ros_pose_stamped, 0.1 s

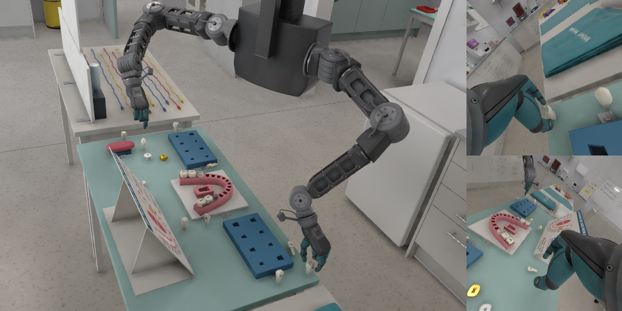R 414 -318 240, 0 0 -100, 48 88 0, 29, tips 15 17 124, 15 77 125, 6 44 74, -10 40 66. L 455 473 49, -1 0 -100, -25 -97 0, 22, tips 15 -21 124, 15 -72 125, 7 -44 74, -10 -41 66. Base. Camera 1443 750 1082, -71 -44 -55, -58 81 9
right_pose: {position: {x: 0.4140, y: -0.3182, z: 0.2403}, orientation: {x: -0.250, y: -0.968, z: -0.002, w: 0.000}}
right_gripper: {position: 0.0286}
right_thumb: {thumb_x: 0.0152, thumb_y: 0.0165, thumb_z: 0.1243}
right_index: {index_x: 0.0153, index_y: 0.0767, index_z: 0.1253}
right_middle: {middle_x: 0.0061, middle_y: 0.0435, middle_z: 0.0743}
right_ring: {ring_x: -0.0098, ring_y: 0.0401, ring_z: 0.0660}
left_pose: {position: {x: 0.4553, y: 0.4732, z: 0.0494}, orientation: {x: -0.992, y: 0.128, z: 0.003, w: 0.002}}
left_gripper: {position: 0.0220}
left_thumb: {thumb_x: 0.0151, thumb_y: -0.0211, thumb_z: 0.1242}
left_index: {index_x: 0.0151, index_y: -0.0722, index_z: 0.1254}
left_middle: {middle_x: 0.0066, middle_y: -0.0439, middle_z: 0.0740}
left_ring: {ring_x: -0.0098, ring_y: -0.0405, ring_z: 0.0656}
base: {forward: 0.0000, left: 0.0000, turn_left: 0.000}

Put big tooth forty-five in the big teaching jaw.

right_pose: {position: {x: 0.4141, y: -0.3180, z: 0.2403}, orientation: {x: -0.250, y: -0.968, z: -0.003, w: 0.000}}
right_thumb: {thumb_x: 0.0152, thumb_y: 0.0170, thumb_z: 0.1244}
right_index: {index_x: 0.0153, index_y: 0.0768, index_z: 0.1253}
right_middle: {middle_x: 0.0061, middle_y: 0.0436, middle_z: 0.0746}
right_ring: {ring_x: -0.0098, ring_y: 0.0401, ring_z: 0.0653}
left_pose: {position: {x: 0.4543, y: 0.4731, z: 0.0444}, orientation: {x: -0.992, y: 0.128, z: 0.003, w: 0.002}}
left_gripper: {position: 0.0152}
left_thumb: {thumb_x: 0.0150, thumb_y: -0.0250, thumb_z: 0.1242}
left_index: {index_x: 0.0151, index_y: -0.0670, index_z: 0.1254}
left_middle: {middle_x: 0.0066, middle_y: -0.0432, middle_z: 0.0733}
left_ring: {ring_x: -0.0098, ring_y: -0.0405, ring_z: 0.0657}
